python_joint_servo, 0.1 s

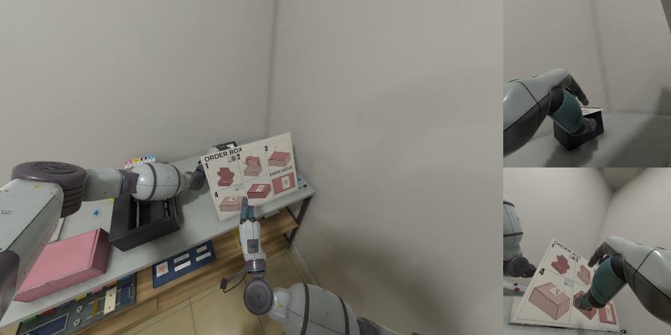R joints 19 32 -68 122 -89 -67 99, 479 26 136, 93 14 -35, 36 -6 93, 53, tips 21 7 153, 21 108 155, 9 54 93. L joints 84 38 -115 74 101 45 9, 868 125 82, 61 -61 -50, -63 0 -78, 22, tips 21 -28 153, 23 -87 155, 9 -55 93. Torso joints 539. Base. Head 0 45. Camera 148 0 700, 71 0 -70, 0 -100 0
right.servo_j([0.339, 0.557, -1.188, 2.122, -1.561, -1.173, 1.733])
right.gripper.move(0.053)
right.move_thumb(0.021, 0.007, 0.153)
right.move_index(0.021, 0.108, 0.155)
right.move_middle(0.009, 0.054, 0.093)
left.servo_j([1.458, 0.660, -2.006, 1.291, 1.763, 0.791, 0.153])
left.gripper.move(0.022)
left.move_thumb(0.021, -0.028, 0.153)
left.move_index(0.023, -0.087, 0.155)
left.move_middle(0.009, -0.055, 0.093)
torso.move(0.539)
base.move(0.000, 0.000, 0.000)
head.move(-0.002, 0.781)

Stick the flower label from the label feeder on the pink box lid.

right.move_index(0.022, 0.108, 0.155)
left.servo_j([1.458, 0.660, -2.006, 1.291, 1.764, 0.790, 0.152])
left.gripper.move(0.021)
left.move_thumb(0.022, -0.030, 0.153)
left.move_index(0.023, -0.085, 0.155)
